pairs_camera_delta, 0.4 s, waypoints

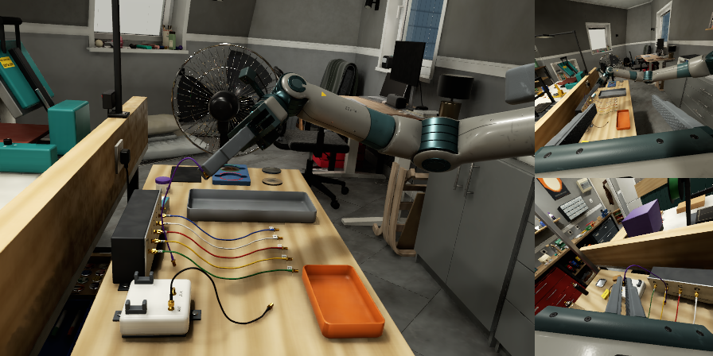R -101 -15 748, -57 60 -56, -50 29 82, 8. L 245 -64 309, -15 -4 99, 99 0 15, 128. Camera 442, 8 -95 -31

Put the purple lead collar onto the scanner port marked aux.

R: position x=-18 y=+107 z=-29 rotation rx=+5.7 ry=-15.9 rz=+25.1 grip=-8 | L: position x=+0 y=+0 z=+0 rotation rx=+0.1 ry=+0.0 rz=+0.0
